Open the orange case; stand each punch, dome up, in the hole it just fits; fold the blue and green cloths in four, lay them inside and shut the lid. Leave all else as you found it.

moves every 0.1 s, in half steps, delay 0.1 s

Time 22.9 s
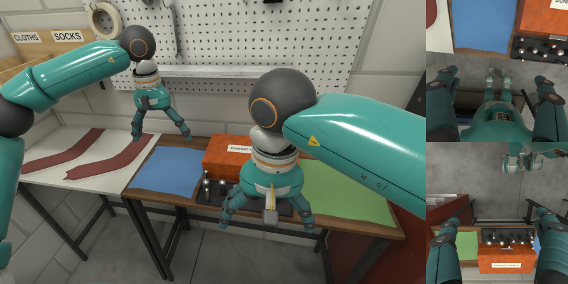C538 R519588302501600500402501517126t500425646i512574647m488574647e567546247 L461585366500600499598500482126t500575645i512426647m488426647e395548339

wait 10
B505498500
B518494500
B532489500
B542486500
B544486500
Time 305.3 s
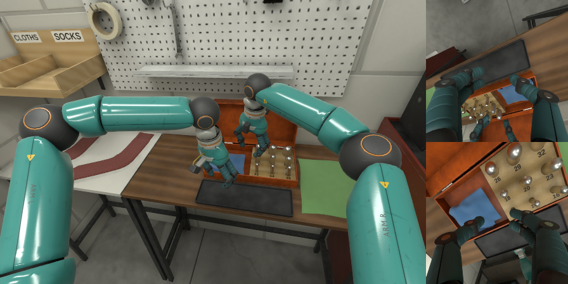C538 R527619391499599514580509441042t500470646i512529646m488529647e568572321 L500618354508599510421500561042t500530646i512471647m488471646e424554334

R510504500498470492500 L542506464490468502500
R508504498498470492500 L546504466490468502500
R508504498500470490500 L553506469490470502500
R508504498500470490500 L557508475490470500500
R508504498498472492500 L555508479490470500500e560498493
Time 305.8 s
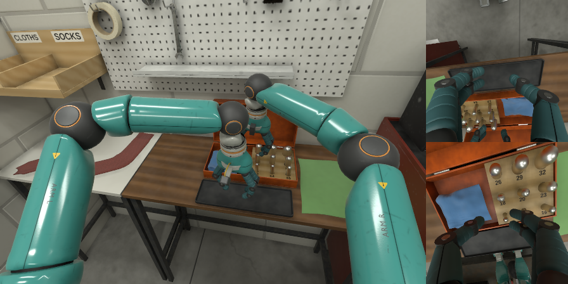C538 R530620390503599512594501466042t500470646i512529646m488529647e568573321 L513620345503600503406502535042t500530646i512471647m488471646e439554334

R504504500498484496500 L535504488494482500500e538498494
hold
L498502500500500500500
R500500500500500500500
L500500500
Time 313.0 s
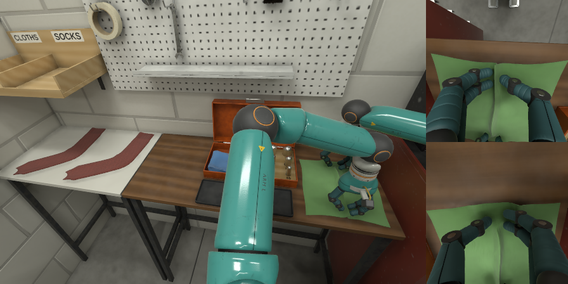C538 R605645393506599510597496476008t500489641i512514644m488514644e644584326 L592646345503600499403503524002t500508640i512489643m488490643e519565341

Rt500509497i500492498m500491498 Lt500496500i500505500
Rt500490506i500505504m500506504 Lm500504500
Rt500491506i500505504m500506504 Lt500497500
Rt500498502i500500501m500501501 Lt500499501i500502500m500502500
Rt500495502i500503501m500507503 Lt500501502i500500501m500501501
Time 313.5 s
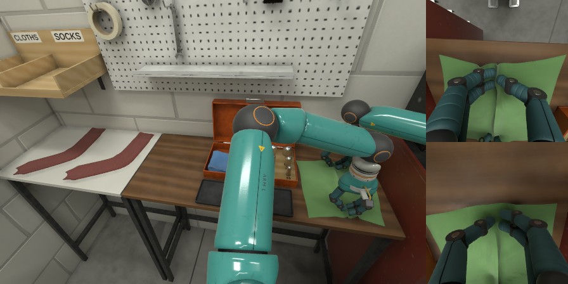C538 R604645393506599510597497476004t500489643i512511645m488510644e644584326 L592646345503600499403503524000t500508642i512491644m488491644e519565341

Rt500501502i500498501m500500502 L500502500t500496499i500504499m500505499
R500504500 L500504500t500489495i500509497m500510496
R500506500i500497501m500499502 Lt500488495i500510497m500511496
Rt500504500i500496500m500497501
Rt500505500i500495500m500497501 Li500510496
Ri500495500m500496501 Lt500488494m500512495
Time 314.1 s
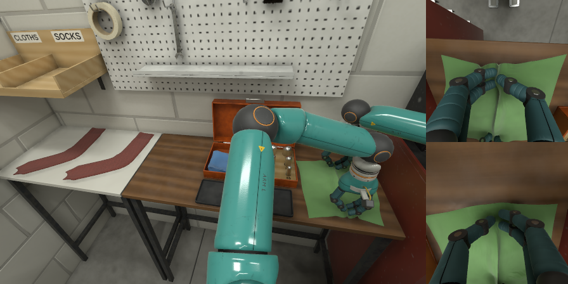C538 R604645393506599510597497476001t500490645i512509647m488508646e644584326 L592646345503600499403503524000t500507643i512492645m488492645e519565341

Rt500504500i500495500m500497501 Lt500487494i500510496
Rt500505500i500495500m500497501
R500510502t500505500i500495500m500501501
Rt500505500i500495500 Li500511496
Rt500508496i500493497m500494498
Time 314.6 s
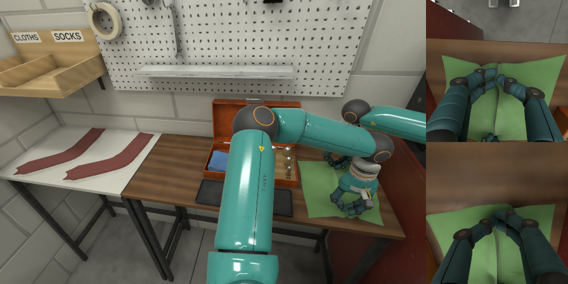C538 R604645393506599510597497476000t500495646i512504648m488505646e644584326 L592646345503600499403503524000t500507643i512492645m488492645e519565341

R502510500t500515492i500487493m500487495 Li500511495
R500500500t500520488i500483491m500483493
R496486498
R490478496t500508494i500493495m500496497
R490484492t500489500i500511499m500514501
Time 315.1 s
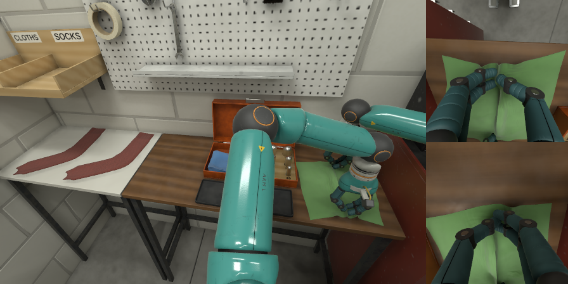C538 R604644393506599510597497476000t500499644i512502647m488500645e644583326 L592646345503600499403503524000t500507643i512492645m488492645e519565341

R492494494t500478501i500520500m500524501
Ri500524501m500522502
Rt500480501i500519501m500519501
R500500500
Rt500494500
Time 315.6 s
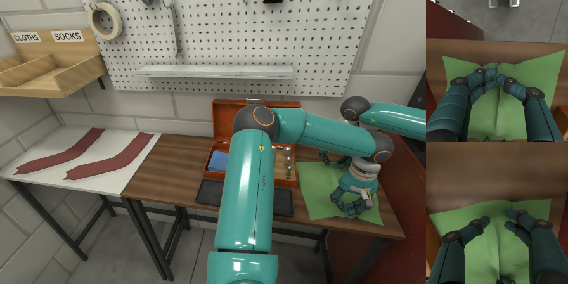C538 R602641392506599510597497476033t500475645i512525647m488524646e643582326 L592646345503600499403503524000t500507643i512492645m488492645e519565341

hold
R500500500i500499500
R496504492494500502500t500501500i500499500m500500501
R491506482488500503500
R493512482488500503500m500499500
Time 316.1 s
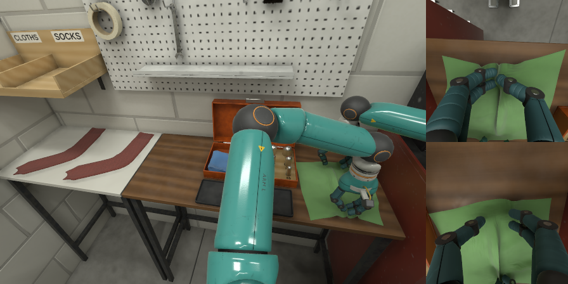C538 R602642390505600507597497476039t500471645i512527647m488528647e643583326 L592646345503600499403503524000t500507643i512492645m488492645e519565341

R497514488492500500500
R500516494496500500500
R500514498
R500510500
hold
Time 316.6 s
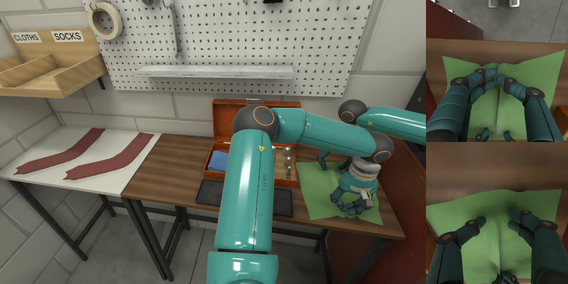C538 R601645388504600503597497476037t500473645i512527647m488527646e643584327 L592646345503600499403503524000t500507643i512492645m488492645e519565341

R502508502t500499501
Rt500501501i500498500m500498500
Rt500502500i500497500
Rt500501500i500498500
Rt500504499i500497499m500497499
Rt500501500i500498500m500498500
Rt500504499i500496499m500497499
R502506500t500510497i500491498m500492498
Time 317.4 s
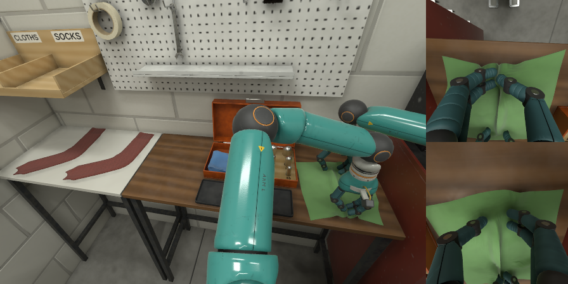C538 R600645388504600503597497476031t500475644i512523646m488523646e643585327 L592646345503600499403503524000t500507643i512492645m488492645e519565341

Rt500517494i500486496m500487496
Rt500514496i500489497m500489497
Rt500506499i500494499m500494499
Rt500500502i500499501m500499501
Rt500496503i500502502m500502502
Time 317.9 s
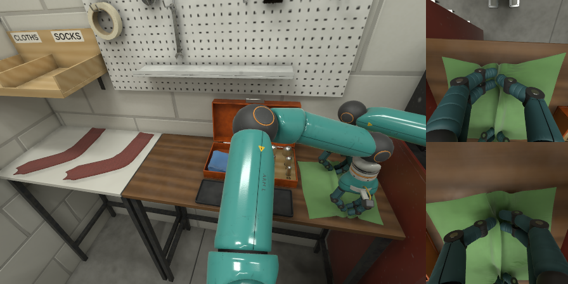C538 R601646388504600502597496476004t500490641i512511643m488512643e643585327 L592646345503600499403503524000t500507643i512492645m488492645e519565341

Rt500491505i500506503m500507504
Rt500491504i500507502
Rt500495504i500503502m500504503
Rt500500501i500498500m500500501
Rt500505499i500494499m500496499
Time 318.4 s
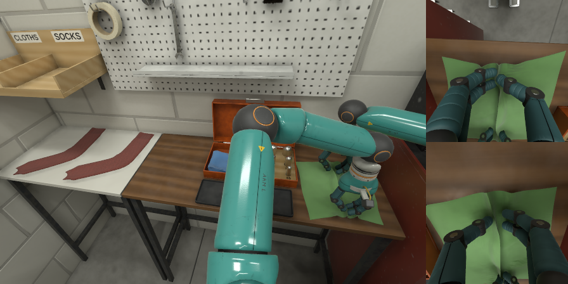C538 R601645388504600503597496476014t500485645i512516646m488516647e643584327 L592646345503600499403503524000t500507643i512492645m488492645e519565341

Rt500507498i500492498m500494498
Rt500506498m500494498
R500506500t500510496i500491497m500491497
R500506500t500513494i500489496m500489496
Ri500490496m500490497
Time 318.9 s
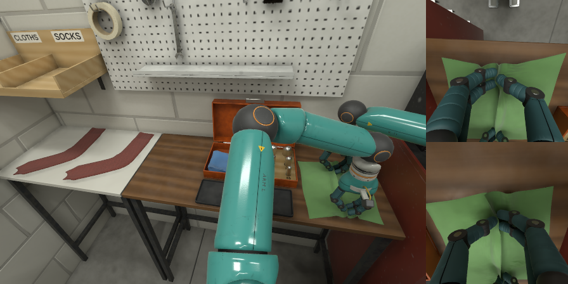C538 R601646388505600502597496476000t500493642i512507644m488508644e643585327 L592646345503600499403503524000t500507643i512492645m488492645e519565341

Rt500511495i500491496m500491497
Ri500491496m500491497
hold
Rt500511495i500490496
hold
L500504500
R500488502m500490497 L498488500
R500468502t500512494m500490496 L496468500
R496454500502500502500i500490496 L494454498m500511495e489470486
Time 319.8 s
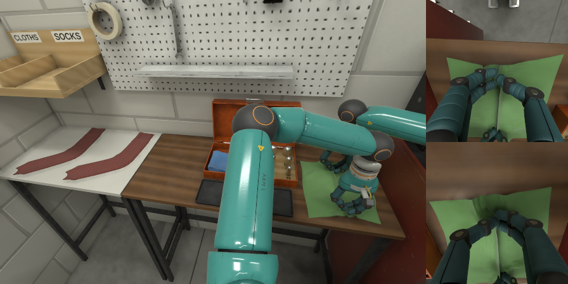C538 R601644388504600502597496476000t500494642i512506644m488507645e642584327 L592644345503600499403503524000t500506643i512493645m488493645e519565341

R492454498i500489496 L492454496e489474488
R490454498 L490456496e486478491
R486456499502500500500m500490496 L486456499500500502500
R484460497t500513494 L484458495
R484460495 L482460493
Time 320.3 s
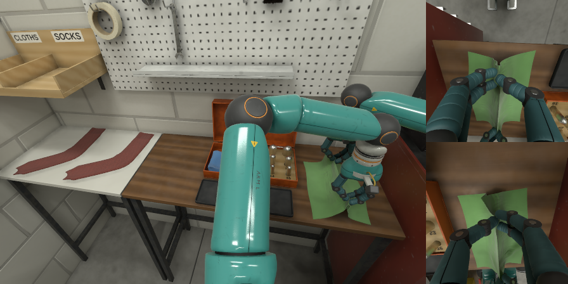C538 R597630387504600504597497476000t500494643i512505645m488506645e640577326 L588630345502600500403502524000t500506643i512493645m488494645e514557338

R482462493500500502500i500489495 L480464493
R478466493m500489495 L480466493
R478470491502500500500t500514493 L478468491500500502500
R476470491 L475470489e474498499
R473472489 L473472487e472502501
